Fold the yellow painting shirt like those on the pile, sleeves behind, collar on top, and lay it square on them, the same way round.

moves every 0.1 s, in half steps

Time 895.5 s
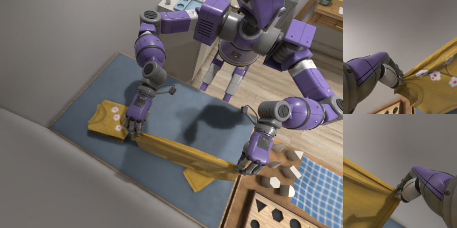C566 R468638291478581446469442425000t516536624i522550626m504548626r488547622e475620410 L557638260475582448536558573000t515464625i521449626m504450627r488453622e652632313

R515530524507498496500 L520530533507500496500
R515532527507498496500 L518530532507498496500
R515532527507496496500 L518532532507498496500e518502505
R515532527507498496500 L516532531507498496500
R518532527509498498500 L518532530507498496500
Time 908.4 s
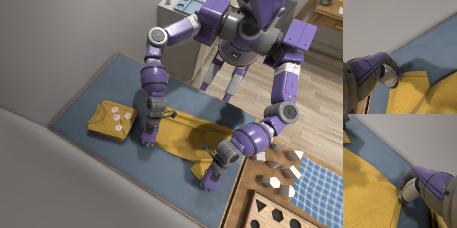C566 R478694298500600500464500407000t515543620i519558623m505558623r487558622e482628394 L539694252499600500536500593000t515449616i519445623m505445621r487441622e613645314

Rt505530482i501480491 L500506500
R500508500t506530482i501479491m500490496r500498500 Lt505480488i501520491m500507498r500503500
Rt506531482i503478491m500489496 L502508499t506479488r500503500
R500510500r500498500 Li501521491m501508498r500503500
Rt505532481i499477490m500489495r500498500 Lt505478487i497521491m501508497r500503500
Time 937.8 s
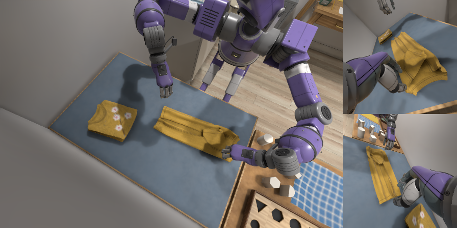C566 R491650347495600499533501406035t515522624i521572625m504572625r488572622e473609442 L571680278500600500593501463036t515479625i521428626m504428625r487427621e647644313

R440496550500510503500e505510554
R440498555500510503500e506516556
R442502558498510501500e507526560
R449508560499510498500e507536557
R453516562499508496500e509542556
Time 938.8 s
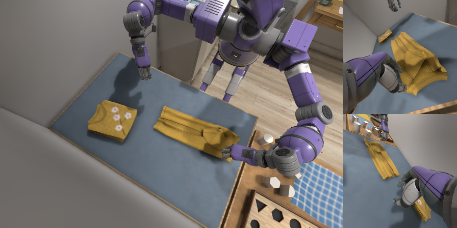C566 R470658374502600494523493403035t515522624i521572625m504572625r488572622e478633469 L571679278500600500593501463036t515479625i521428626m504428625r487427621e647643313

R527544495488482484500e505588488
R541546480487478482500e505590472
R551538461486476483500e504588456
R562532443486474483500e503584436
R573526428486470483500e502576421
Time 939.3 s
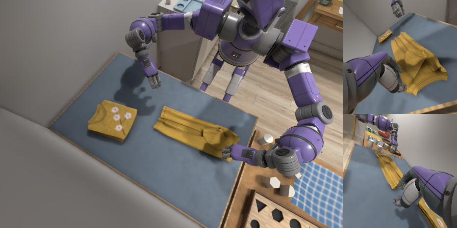C566 R480669368518597484539478410035t515522624i521572625m504572625r488572622e479656460 L571679278500600500593500463036t515479625i521428626m504428625r487427621e647643313

R585518415486468483500e504568404
R593506408487468485500e506552394
R603496405488466489500e508538384
R616486404489464494500e510522375
R624478408490462498500e516506372
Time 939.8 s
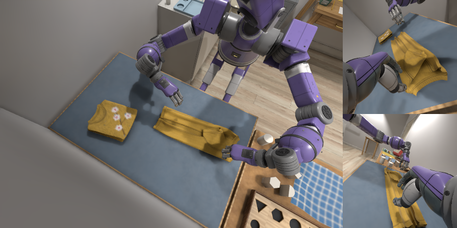C566 R510670342537591483563462432035t515522624i521572625m504572625r488572622e481669429 L571680278500600500593500463036t515479625i521428626m504428625r487427621e647643313

R622476417494464502500e520490377
R626476422495468507500e524476375
R622478430501472510500e528466386
R619482439503478513500e533456392
R614488442503482516500e536450402
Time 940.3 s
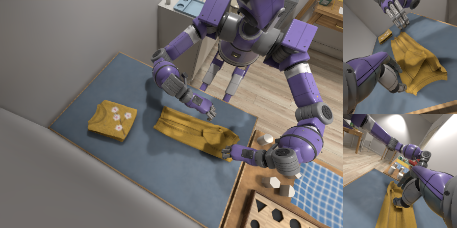C566 R543665323534594494583467454035t515522624i521572625m504572625r488572622e488662397 L571680278500600500593500463036t515479625i521428626m504428625r487427621e647643313

R604494449505488517500e540446412
R589498456506492519500e540446425
R579502463504496520500e540446436
R567506468501498520500e537450449
R556508473501500520500e535454458
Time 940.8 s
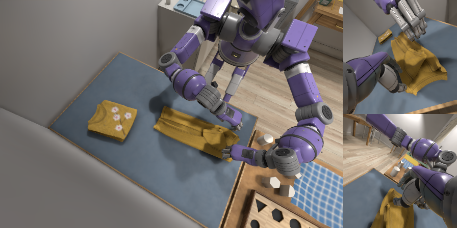C566 R565665313518598500590484461035t515522624i521572625m504572625r488572622e499647377 L571680278500600500593500463036t515479625i521428626m504428625r487427621e647643313

R546508476500502518500e532458464
R534506481500502516500e527466473
R525506486501500513500e523472480
R521504490498500510500e518476484
R512504492498502507500
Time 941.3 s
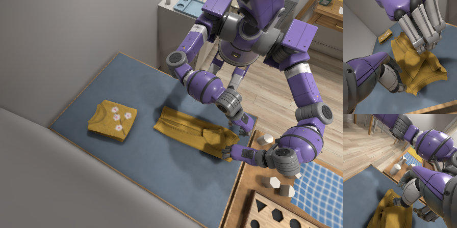C566 R575667307501600501592499460035t515522624i521572625m504572625r488572622e507638369 L571680278500600500593500463036t515479625i521428626m504428625r487427621e647643313

R505500496
R502500499
hold
hold
R503504500
R503508500500498500500
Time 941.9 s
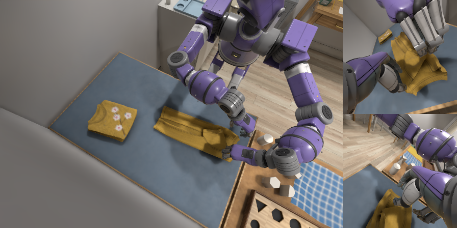C566 R576667307500600500591500460035t515522624i521572625m504572625r488572622e508637369 L571679278500600500593501463036t515479625i521428626m504428625r487427621e647643313

R506514498 L500502500
R509518495500498500500 L500506500
R512526492500496500500 L500508500499500498500
R512534492 L498510501
R512540492500498500500 L500514503
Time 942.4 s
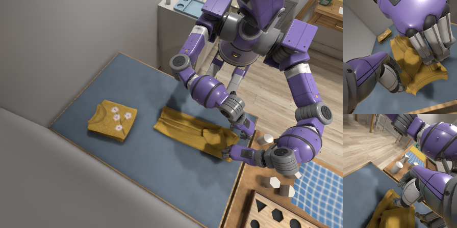C566 R579674305500600500593500462035t515522624i521572625m504572625r488572622e510640368 L570681278500600500593500463036t515479625i521428626m504428625r487427621e647644313

R513542494499498498500 L501520502
R510546496 L500522500
R505546496498498501500 L500522500
R502544499 L500524500
R502540499 L500526500
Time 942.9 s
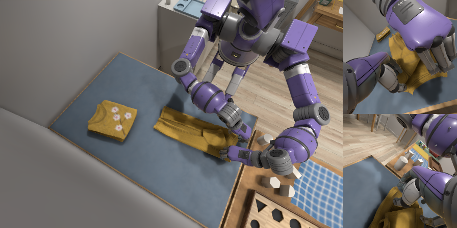C566 R581686304500600500593500464035t515522624i521572625m504572625r488572622e513647368 L571687278500600500593500463036t515479625i521428626m504428625r487427621e647647313

R500534500e500512503 L500524500
R501526502 L500518500
R500516500 L500514500
R500510500 L500510500
R500504500
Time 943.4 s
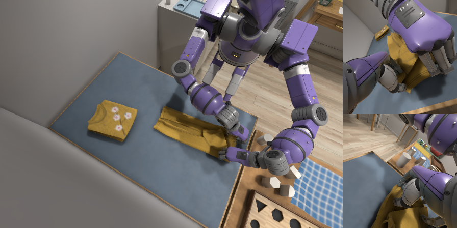C566 R581691304500600500593500464035t515522624i521572625m504572625r488572622e513650368 L571691278500600500593500463036t515479625i521428626m504428625r487427621e647649314

hold
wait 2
R500502500
R500504500 L500504500
R500508500 L500506500
R500508500 L500508500
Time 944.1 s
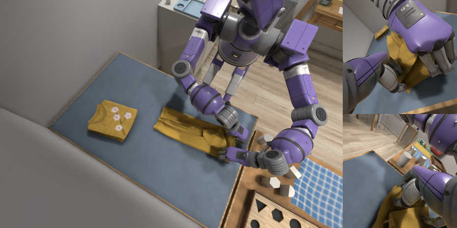C566 R581692304500600500593500464035t515522624i521572625m504572625r488572622e513650369 L571692278500600500593500463036t515479625i521428626m504428625r487427621e647649314

R500506500 L500506500
R500506500 L500506500
R500508500t500500501 L500508500
R500508500
L500506500m499500501
hold
L500508500
Li501500500
hold
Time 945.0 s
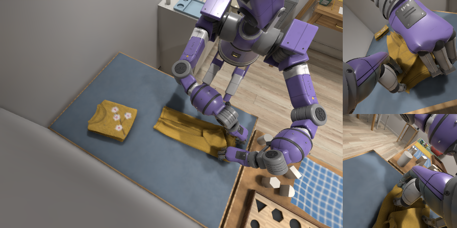C566 R581693304500600500593500464035t515522625i521572625m504572625r488572622e513651369 L570693279500600500593500463035t515479625i521429626m504429625r487428621e647650314

Rt500499500 Lm500499501
Li500499500
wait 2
Rt500505500i500496500m500495500r500495500 Lt500494500i500505500m500505500r500505500
hold
Ri500496500r500495500 Lt500494500i500505500m500505500r500505500
Rt500505500i500496500m500495500r500495500 Lt500495500i500505500m500505500r500505500
Rt500505500i500496500r500495500 Lt500495500i500505500m500505500r500505500
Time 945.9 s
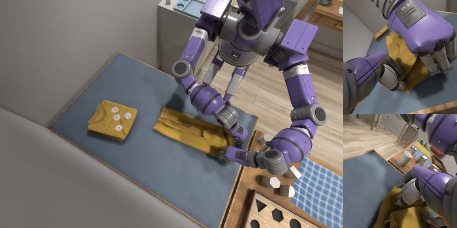C566 R581693304499600500593500464027t515524625i521567625m504565625r488565622e513651369 L570693279499600500593500463022t515471625i521434626m504434625r487435622e647650314

Rt500501500i500496500m500495500r500494500 L503510497t500495500i500506500m500505500r500505500
Ri500496500m500495500r500494500 Lt500495500i500506500m500505500r500505500
Ri500495500m500495500r500494500 Lt500495500i500506500m500505500r500505500
R500506497i500495500m500495500r500494500 L504508499t500495499i500507499m500505500r500505500
Ri500495500m500495500r500494500 Lt500495500i500508499m500505500r500505500
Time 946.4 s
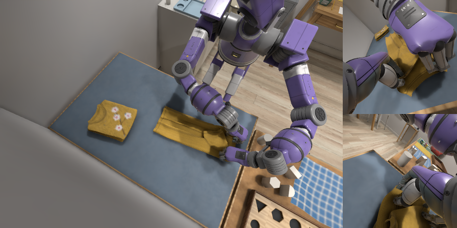C566 R581693304499600500593500464021t515523625i521560625m504558625r488556622e513651369 L570693279499600500593500463008t515464624i521441626m504441625r487443622e647650314

Ri500495500m500495500r500494500 Lt500495500i500507499m500505500r500505500
R500508500i500495500m500495500r500494500 Li500506500m500505500r500505500
Ri500494500m500495500r500494500 L503510497t500495500i500506500m500505500r500505500
Ri500494500m500495500 Lt500494500i500507499m500505500r500505500
Ri500493499m500495500 Lt500493499i500503499m500505500r500505500
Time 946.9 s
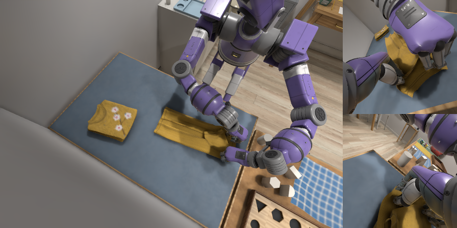C566 R581693304500600500593500464014t515523625i521553626m504550626r488548622e513651369 L570693279499600500593500463000t515461626i521447626m504447626r487450622e647650314

Ri500493498m500495500 L504508499i500504499m500501500
Rt501522495i499489495m500495497 Lt502478491i499514494m501506497
Rt504539486i498481491m501492494 Lt504462481i497524489m501511494
R499506498t506548476i497477487m501489492 Lt507452470i496531484m501515492
Rt506543477i498477487
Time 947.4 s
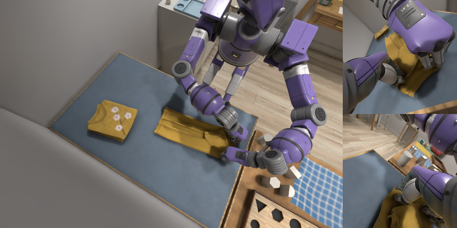C566 R581693304500600500593500464000t515533623i521547625m505546623r488547622e513651369 L570693279500600500593500463000t515460626i522448626m504450625r487453622e647650314

R502506499i497476486m500489494 Lm501512493
R500506500t507541478i497475486m501488494 L502508499i496530484
R500506500t507542477i497474485
R500508500i496474485 L502508499
Rt507543476
hold
hold
Rt507543476 L502510499
hold
L502508499
Lt507452471
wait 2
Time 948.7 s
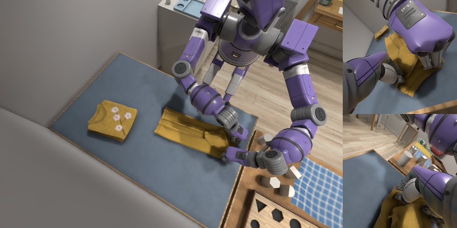C566 R581693304500600499593500464000t514534623i522548625m504545624r488547622e513651369 L570693279500600500593500463000t515459625i522448626m502452624r487453622e647650314

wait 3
R500504500 L502506499
R499500498 L502502499
R499492498t507543476 L500494500
R499484498502500499500 L499484498
R497476500 L497476500
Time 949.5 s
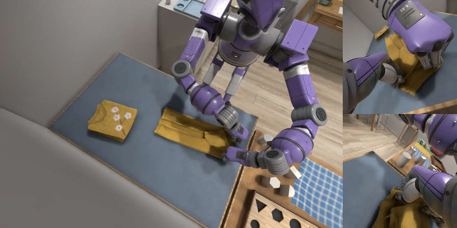C566 R580691304500600500593500464000t514535623i522548625m504546625r488547622e513650369 L570691278500600500593500463000t515458625i522447626m502452624r487453622e647649314

R496472501500500497500 L496472501500502500500
R494472502 L494472502
R494472502500502497500 L494472502
R494472502 L491470502
R491472502497502497500 L491472502
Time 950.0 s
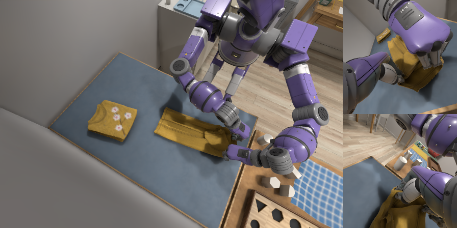C566 R579683305502600500593498463000t514535623i522548625m504546625r488547622e511647369 L568683279500600500593500463000t515458625i522447626m502452624r487453622e645646313

R490472504 L490474504500498497500
R490474504499500496500 L488474505
R490478504500502494500 L488476505499498498500
R491482505499502496500 L488480505
R493488504497500497500 L493486504
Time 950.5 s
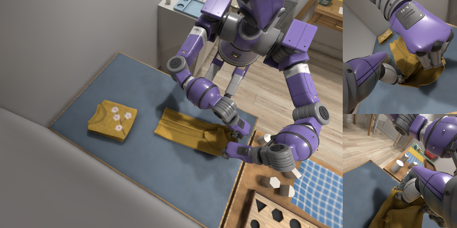C566 R577677306506600498592494462000t514535623i522548625m504546625r488547622e508646371 L566677280502600499593498464000t515458625i522447626m502452624r487453622e643643312

R494492502 L494492502
L497498500500498500500
R500498500 L500500500
hold
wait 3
R498498501 L498498501
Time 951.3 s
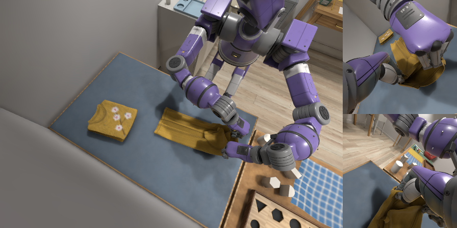C566 R576676306506600498592493462000t514535623i522548625m504546625r488547622e507646371 L565676280502600499594498465000t515458625i522447626m502452624r487453622e643643312

R496496501 L496496501
R491490502 L490490504
R487486506501500502500 L486486505
R481482509e486478505 L481482506500500497500
R477478510501500502500e482478507 L475480508
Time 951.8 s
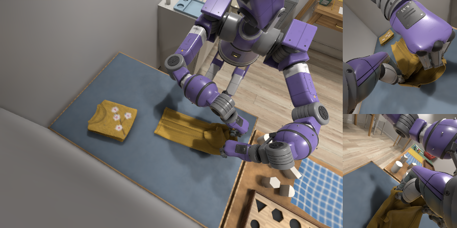C566 R574674307506600498592494462000t514535623i522548625m504546625r488547622e504643372 L563674281502600499594498465000t515458625i522447626m502452624r487453622e640642311

R471476512 L470478511499500498500
R468476515 L468478512499500498500
R462478514 L464476513499500496500e468478496
R462480514499502498500 L461480513499498496500e465476496
R462482514498502494500 L460482511498498494500
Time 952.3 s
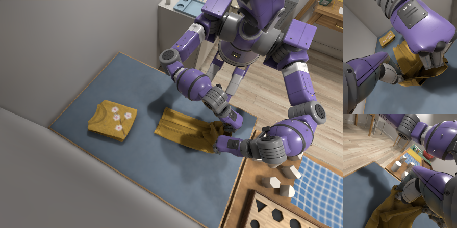C566 R564667311506600498592494461000t514535623i522548625m504546625r488547622e498641376 L553668284505600498594494465000t515458625i522447626m502452624r487453622e632637310

R462486514498502491500 L461486513498498494500
R459490517499502493500 L459490514498498494500
R459494517499502496500 L459494514497496497500
R459500517499500496500 L458496516497498497500
R459502517499500496500 L459500514497498497500
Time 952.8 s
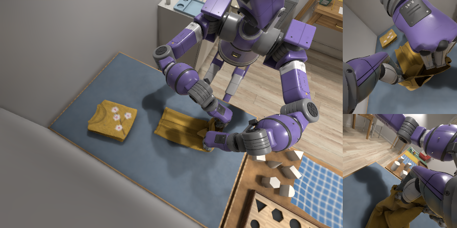C566 R554665315512599496591488460000t514535623i522548625m504546625r488547622e491643384 L543665288510599497594489467000t515458625i522447626m502452624r487453622e622634311

R458502516499500496500 L459502514
R459502514 L459504514499498498500
R459504517499500498500 L458504516
R459504517499502498500 L458504516499500498500
R459506517500502497500e479502531 L458506516499500498500
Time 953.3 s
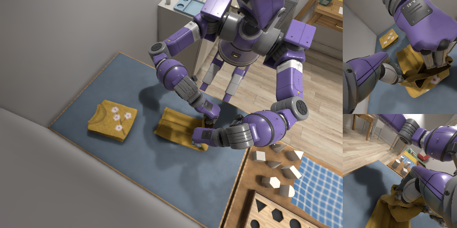C566 R543666319514599494590485460000t514535623i522548625m504546625r488547622e485646392 L531666292512599496594487469000t515458625i522447626m502452624r487453622e611633313

R461508516500500497500 L461506516499498498500
R459510514499500498500 L461508516
R461512516499500498500 L461512516499500498500
R465512515 L464514513500500497500
R467512513 L467512513
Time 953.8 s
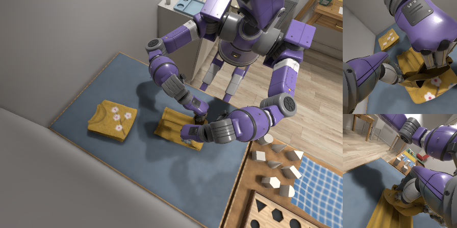C566 R533668323516598493590483460000t514535623i522548625m504546625r488547622e481647400 L522668295514599495594485469000t515458625i522447626m502452624r487453622e601633317

R474512510499500498500 L474510510e475494511
R481510509 L480510507
R487506506 L486506505
R490504504 L493504504
hold
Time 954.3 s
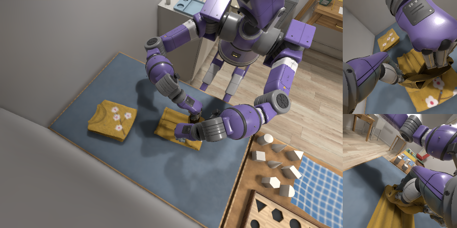C566 R527671325517598492590482460000t514536623i522548625m504546625r488547622e479649403 L516671298514599496594485469000t515458625i522447626m502452624r487453622e596632319

hold
L500500500499498498500
hold
L498500501500500500500
L500500500
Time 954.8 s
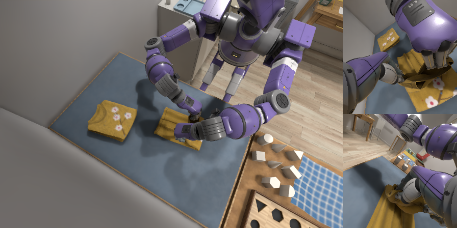C566 R527671325517598493590482460000t514536623i522548625m504546625r488547622e479649403 L516671298515599495594485470000t515458625i522447626m502452624r487453622e596632319

hold
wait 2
R503500500 L502500499
R507500499 L509500498 B501498499
R516500497 L517500498 B503496497
R523500496502498499500 L523500496500498500500 B505493495
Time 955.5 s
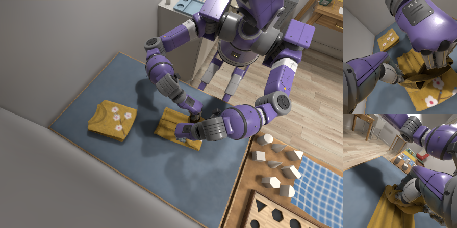C566 R528671325517598493590482460000t514536623i522548625m504546625r488547622e479649403 L516671298514599495594485470000t515458625i522447626m502452624r487453622e597633318

R530500495 L532502494500496500500 B506492493
R537500494500496500500 L540502491 B507490492
R540500494 L546500492502496499500 B508489491
R540500494500496500500e508496482 L546500492502496499500 B508488491
R543500494e508496479 L546500492500496500500 B508487491
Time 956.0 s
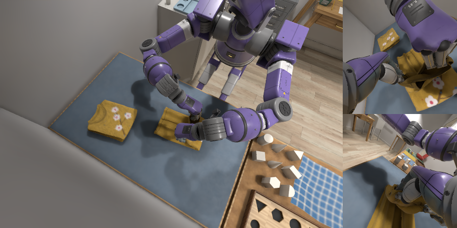C566 R528671325517598493590482460000t514536623i522548625m504546625r488547622e474649401 L516671298515599495594485470000t515458625i522447626m502452624r487453622e599635313

R542498493499496498500e510500481 L543500492500496500500e546500486 B508488491
R540500494 L542500493 B508489492
R534500494500498500500 L537498494502498499500 B507491493
R529502496500498500500 L532502494502498499500 B505492494
R519500497500498500500 L520500496500498500500 B504494495
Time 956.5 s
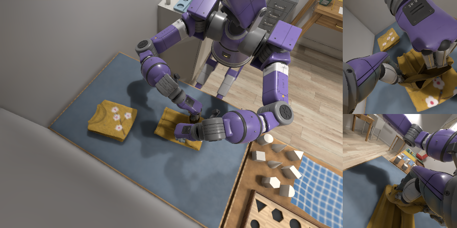C566 R527671325517598493590482459000t514536623i522548625m504546625r488547622e469649400 L516671297515599496594484470000t515458625i522447626m502452624r487453622e599636309

R513500499 L513498499
hold
R504500499 L506500498 B500499499
R506498500 L507500499 B501498499
R507500499 L507500499 B502498498
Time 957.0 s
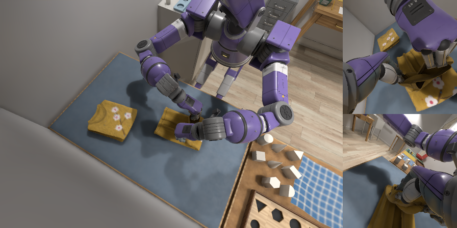C566 R528671325517598493589482459000t514536623i522548625m504546625r488547622e468649400 L516671298515599495594485470000t515458625i522447626m502452624r487453622e600636309

R510500496500498500500 L511500498500498500500 B503497498
R516500497 L517500495 B503496497
R517500498500498500500 L517500495 B503495496
R517500498 L520500499502498499500 B504495495
R520500496500498500500 L523500496 B504494495
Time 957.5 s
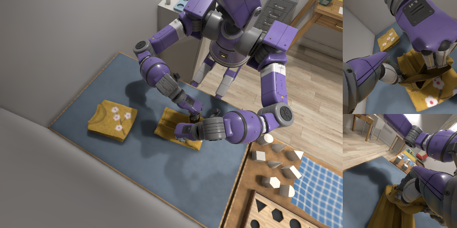C566 R527671325517598493590482459000t514536623i522548625m504546625r488547622e466649399 L516671298515599496594484470000t515458625i522447626m502452624r487453622e600637308

R524500495 L524502495500498500500 B505493495
R526500496500498500500 L527500495 B505492495
R527500498 L530500495500498500500 B505492495
R530500495500498500500 L532500494500496500500 B505492494
R532498494500496500500 L533500495 B506492493
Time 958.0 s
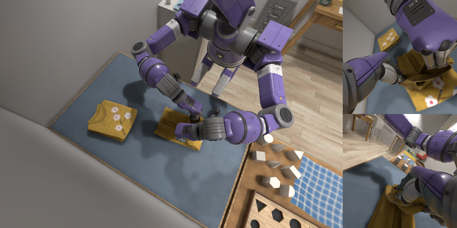C566 R528671325517598493590482460000t514536623i522548625m504546625r488547622e463650397 L516671298515599495594485470000t515458625i522447626m502452624r487453622e600638307

R532500494 L534500494500498500500 B506492493
R529500496499498498500 L533500492502498499500 B506491493
R531500496499496498500e508494485 L534500494502496499500 B506491493
R531500496e511492482 L533500495e537494500 B507491493
R532500494500498500500 L534500494500498500500 B507491494
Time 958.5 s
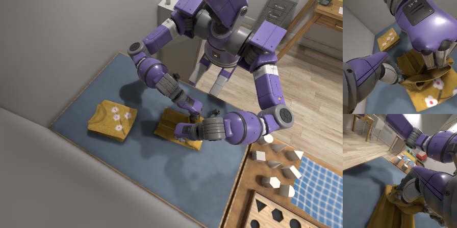C566 R528671325517598493590481460000t514536623i522548625m504546625r488547622e460649395 L516671297515599496594485470000t515458625i522447626m502452624r487453622e600638306

R532500494500498500500 L533500492500498500500 B506491494
R529500496500498500500 L533500495 B505492494
R530498498500498500500 L531498496500498500500 B505492493
R529500496500498500500 L530500495500496500500 B505493494
R524500495500498500500 L527502495 B505493495
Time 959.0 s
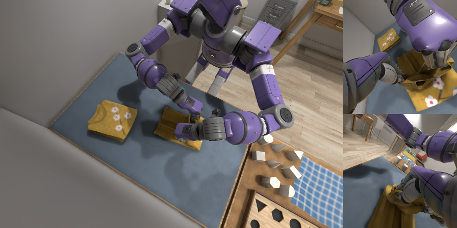C566 R528671325517598493590482459000t514536623i522548625m504546625r488547622e457649394 L516671298515599496594485470000t515458625i522447626m502452624r487453622e600638306

R523500496500498500500 L524500495 B505493495
R521500497500498500500 L523500496500498500500 B504494495
R516500497500498500500 L519500497 B504495496
R516500497 L517500495 B503496497
R514500498 L513500497 B503496497
